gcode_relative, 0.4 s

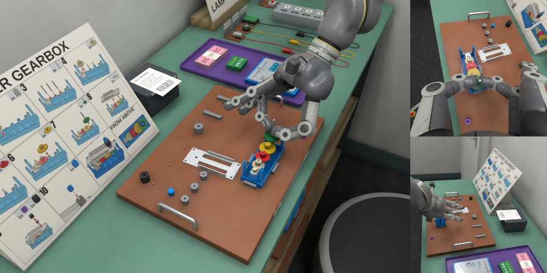R 374 376 94, 15 63 -76, 99 -12 9, 0, tips 0 -14 157, 30 103 174, 0 10 160, -30 99 175. Camera 82 857 624, 51 -50 -70, -73 -68 -5

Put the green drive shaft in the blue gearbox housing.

G91 G1 X0.1 Y0.3 Z-7.7 A0.0 B0.0 C0.0 S0.0
